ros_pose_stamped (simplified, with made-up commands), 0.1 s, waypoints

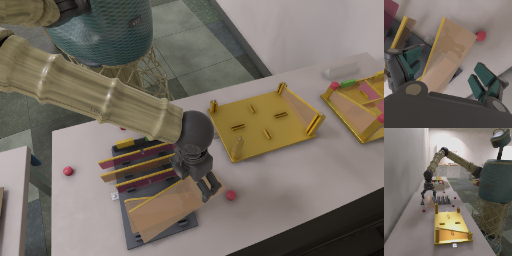R 768 -290 104, 1 1 -100, 99 -11 1, 108. Base. Camera 953 -491 736, -40 42 -82, 74 68 -1
pose: {position: {x: 0.7676, y: -0.2902, z: 0.1043}, orientation: {x: 0.744, y: 0.668, z: 0.007, w: 0.002}}
gripper: {position: 0.1082}
base: {forward: 0.0000, left: 0.0000, turn_left: 0.000}

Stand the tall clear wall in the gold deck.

pose: {position: {x: 0.7625, y: -0.3134, z: 0.0936}, orientation: {x: 0.765, y: 0.644, z: 0.006, w: 0.003}}
base: {forward: 0.0001, left: 0.0000, turn_left: 0.000}
